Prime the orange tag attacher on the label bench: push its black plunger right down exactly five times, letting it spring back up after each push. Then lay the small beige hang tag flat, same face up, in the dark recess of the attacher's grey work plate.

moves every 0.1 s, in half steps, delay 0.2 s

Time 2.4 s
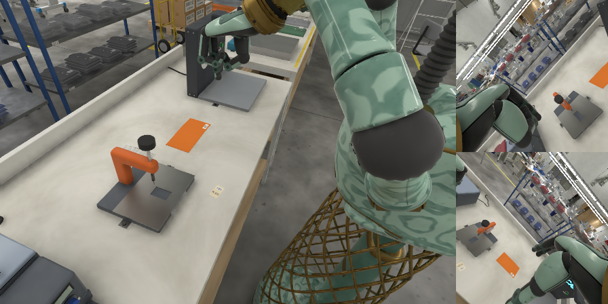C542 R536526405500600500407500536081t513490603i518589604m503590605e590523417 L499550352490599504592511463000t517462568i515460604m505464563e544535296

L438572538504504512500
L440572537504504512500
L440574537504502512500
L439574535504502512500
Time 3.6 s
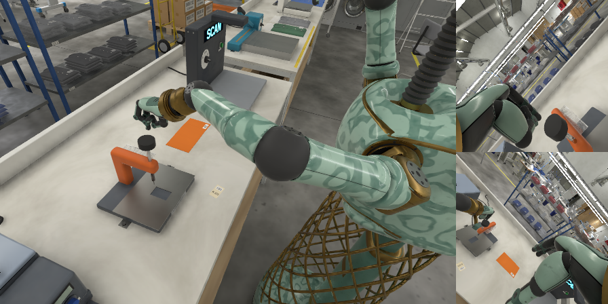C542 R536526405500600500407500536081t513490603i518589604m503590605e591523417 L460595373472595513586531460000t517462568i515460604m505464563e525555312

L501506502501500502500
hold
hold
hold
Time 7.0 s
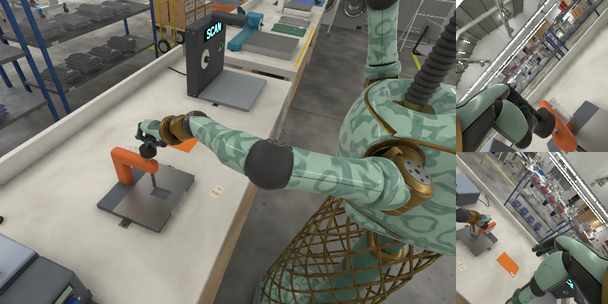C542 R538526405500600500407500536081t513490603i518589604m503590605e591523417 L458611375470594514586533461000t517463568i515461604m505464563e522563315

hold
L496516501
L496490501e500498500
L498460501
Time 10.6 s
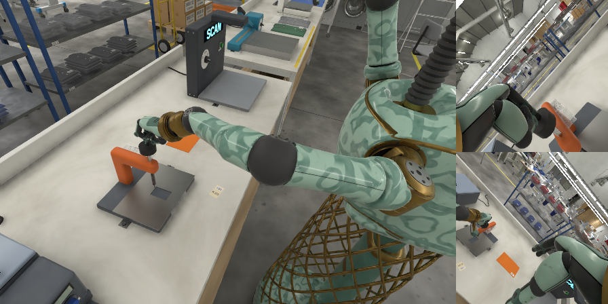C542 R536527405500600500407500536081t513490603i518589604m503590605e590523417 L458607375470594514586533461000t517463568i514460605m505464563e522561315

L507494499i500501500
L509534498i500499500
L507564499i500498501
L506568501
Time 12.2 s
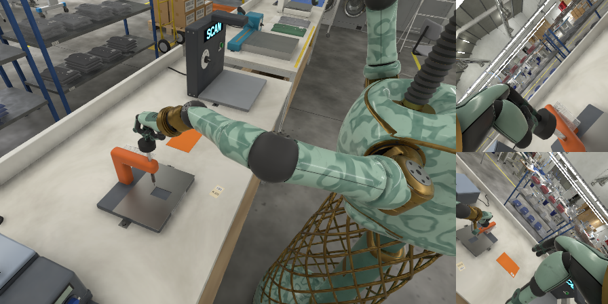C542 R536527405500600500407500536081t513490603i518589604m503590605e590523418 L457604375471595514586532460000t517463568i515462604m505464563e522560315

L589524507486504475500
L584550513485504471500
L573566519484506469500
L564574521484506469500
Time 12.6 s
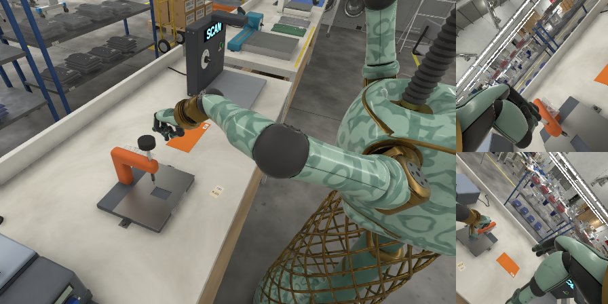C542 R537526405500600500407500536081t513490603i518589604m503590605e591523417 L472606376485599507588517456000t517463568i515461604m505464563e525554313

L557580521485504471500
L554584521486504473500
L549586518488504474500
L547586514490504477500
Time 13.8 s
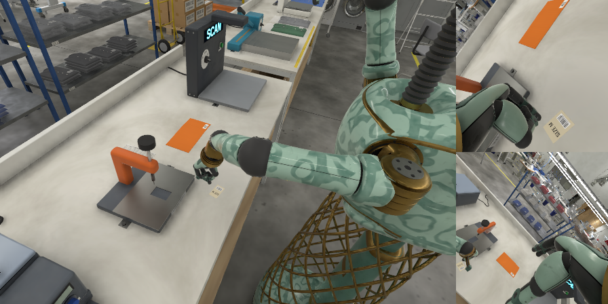C542 R537526405500600500407500536081t513490603i518589604m503590605e591523417 L498655384527595484582469452000t517463568i515460604m505464563e522577333

hold
hold
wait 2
L503500498
hold
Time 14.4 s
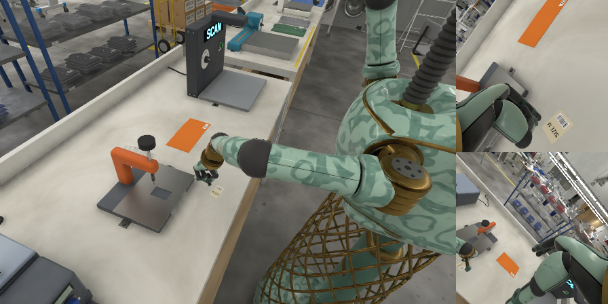C542 R537526405500600500407500536081t513490603i518589604m503590605e591523417 L498656384526595484582469452000t517463568i515460604m505464563e522578334

hold
L503498498
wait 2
L503516498500504500500
L503532498500506500500
L503530498
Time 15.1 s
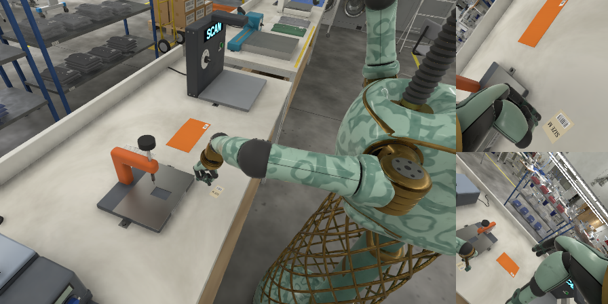C542 R537526405500600500407500536081t513490603i518589604m503590605e591523417 L497656383526595484582469451000t517463568i515460604m505464563e522578333

L505520496
L511508494
L519504488500498500500i499496502
L523502484500488500500i499496502
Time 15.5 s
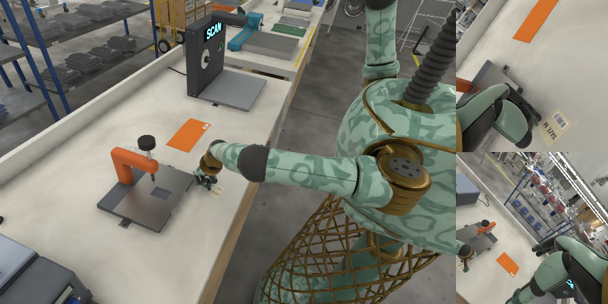C542 R537526405500600500407500536081t513490603i518589604m503590605e591523417 L497661383526595484581469449000t517463568i515462604m505464563e522582334

L525502480498476501500i499497501
L527504479498470501500
L525504480499470498500
L526504482499468498500i500499501
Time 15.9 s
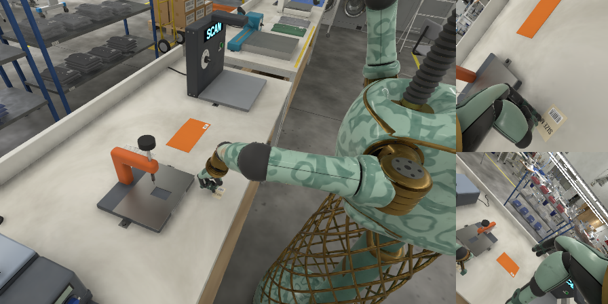C542 R537526405500600500407500536081t513490603i518589604m503590605e591523418 L501661381527595486585470457000t517463568i515461604m505464563e522580333

L529504485500468500500i500498501
L530502487500470500500
L530502487500470500500i499497501e499508496
L530502489500470500500i499497501e500510500
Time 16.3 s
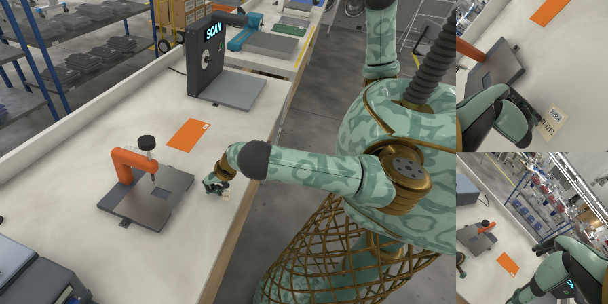C542 R537526405500600500407500536081t513490603i518589604m503590605e591523417 L507661378530595494593470480000t517463568i515463603m505464563e521578332

L528502491499472498500i499497501
L518502494499482498500i499496501
hold
L506504498i499496501
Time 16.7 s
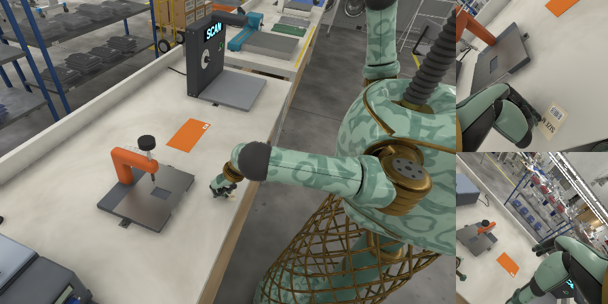C542 R537526405500600500407500536081t513490603i518589604m503590605e591523417 L512661376531595500595469500000t517463568i515462604m505464563e521578331

Li499494502
L504502499
L500492497
L496484498500498500500i499497501
L494476502500490500500i500501500
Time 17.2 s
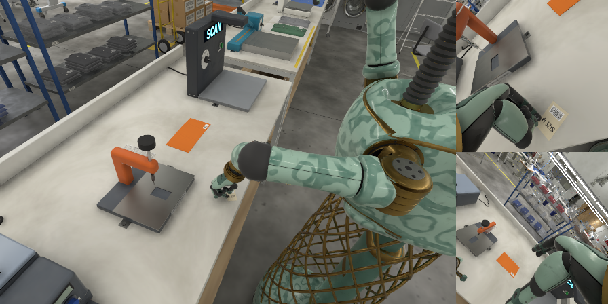C542 R537526405500600500407500536081t513490603i518589604m503590605e591523417 L512661376531595500595469501000t517463568i515461604m505464563e521578332

L497474502500482500500
L498480501500482500500i500503499
L501490502500486500500
Li500501500
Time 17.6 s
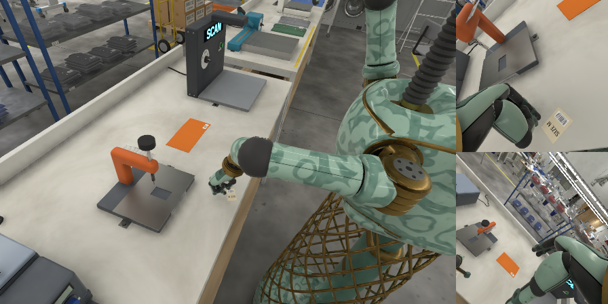C542 R537526405500600500407500536081t513490603i518589604m503590605e591523417 L510657377531595503595469508000t517463568i514459605m505464563e521575331

Li500499501
hold
hold
L502518499
L502532499
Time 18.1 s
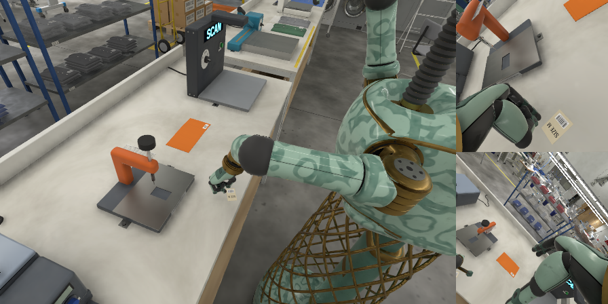C542 R537526405500600500407500536081t513490603i518589604m503590605e591523417 L510656377531595505594469514000t517463568i515460605m505464563e521575332

L502530499
L504520499
L512508499
L521506501500498500500
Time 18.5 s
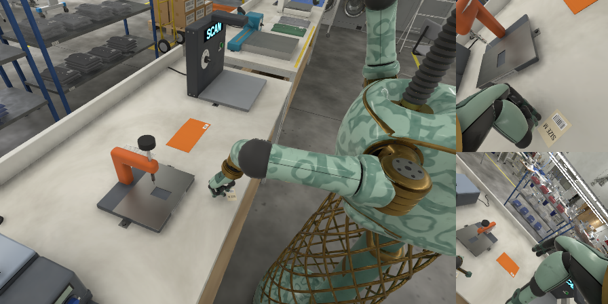C542 R537526405500600500407500536081t513490603i518589604m503590605e591523417 L510660377531595504594469514000t517463568i515460605m505464563e522578333

L526506500500492500500
L528504501500486500500
L528504501499482498500i499497501
L527504502499480498500
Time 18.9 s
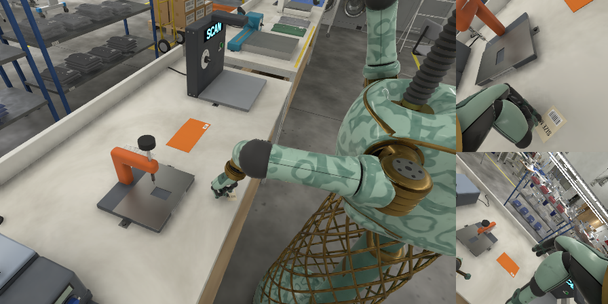C542 R537526405500600500407500536081t513490603i518589604m503590605e591523417 L512661377530595505594469515000t517463568i515462604m505464563e522578334

L527504502500480500500i499496501
L527504502500482500500i499495501
L518506501
L510504500499496498500
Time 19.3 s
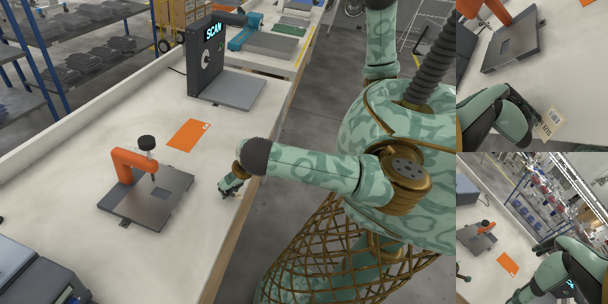C542 R537526405500600500407500536081t513490603i518589604m503590605e591523417 L517661378529595510591469529000t517463568i515462604m505464563e523579336

Li499496501
hold
L507504499500498500500
L513504500500490500500
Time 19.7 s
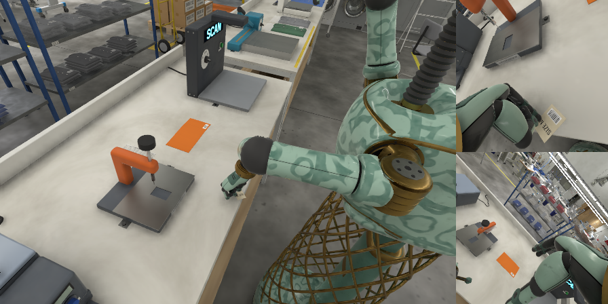C542 R537526405500600500407500536081t513490603i518589604m503590605e591523417 L519661378529595511589469534000t517463568i515462604m505464563e523579337

L520504502500482500500
L521504504500480500500
L519504505499480498500
L514504502499486498500i499495501
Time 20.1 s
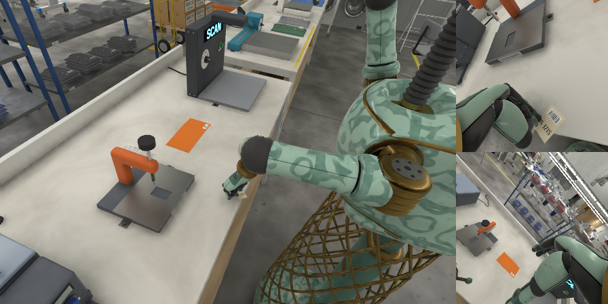C542 R537526405500600500407500536081t513490603i518589604m503590605e591523417 L520661378528595513587469538000t517463568i515462604m505464563e523580338

hold
hold
hold
L500496497
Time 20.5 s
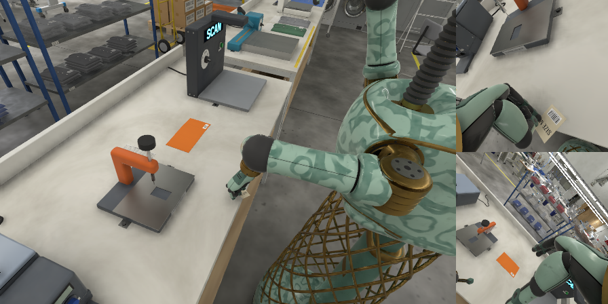C542 R537526405500600500407500536081t513490603i518589604m503590605e591523417 L522661379526595516582469548000t517463568i515462604m505464563e524580339

L496482495i499494501
L496458495i499496501
L500442497i500499500
L503458498
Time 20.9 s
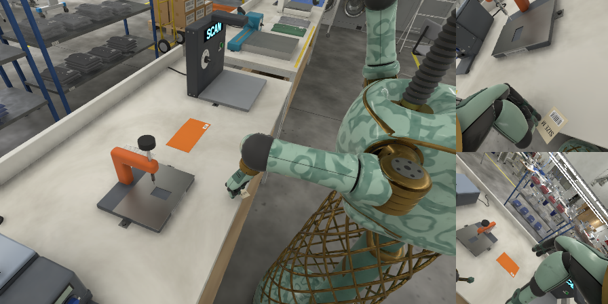C542 R537526405500600500407500536081t513490603i518589604m503590605e591523417 L522658379527595516582469548000t517463568i515460604m505464563e523579339

L503486498
Li500499500
hold
Li500499500
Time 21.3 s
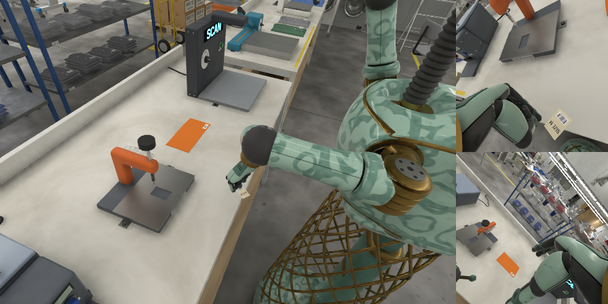C542 R537526405500600500407500536081t513490603i518589604m503590605e591523417 L522651379526595516582469548000t517463568i515462604m505464563e523573337

Li500499500
L502500499
Li500499500
L502500499
Li500499500
hold
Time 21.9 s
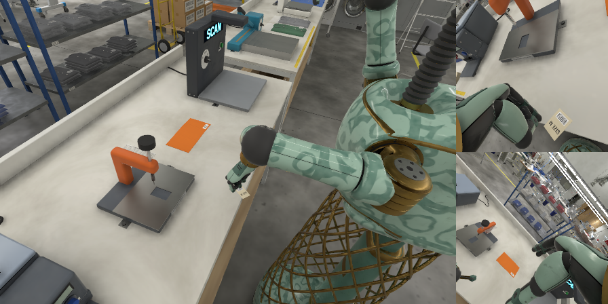C542 R537526405500600500407500536081t513490603i518589604m503590605e591523417 L521652379527595515582469548000t517463568i515462604m505464563e523573337

hold
Lt500500502i499497501
Lt500501514i498485504
Lt498515531i497466504
Lt496539534i498458501
Lt497542522i500464497
Lt498532506i501477496
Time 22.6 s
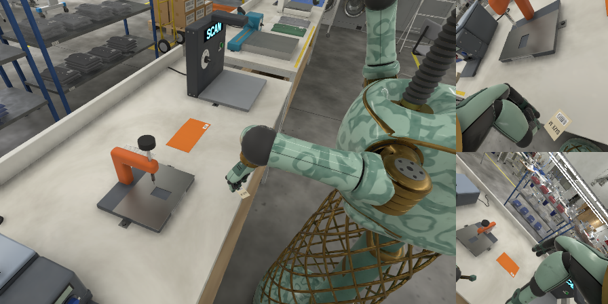C542 R537526405500600500407500536081t513490603i518589604m503590605e591523417 L521652379527595515582469548000t517463576i514454606m505464563e523573337

Lt499516498i500489497
Lt499507498
hold
hold
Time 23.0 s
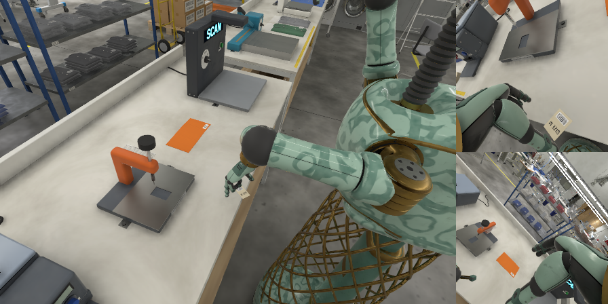C542 R537526405500600500407500536081t513490603i518589604m503590605e591523417 L521652379527595515582469548057t513507604i513412604m505464563e523573337

L505494496498480501500t500488501i500508501
L508490494500460503500t500484501i500511501
L513488490500444503500t500486501i500512501e501508504
L520490487501430502500t500489500i500513500
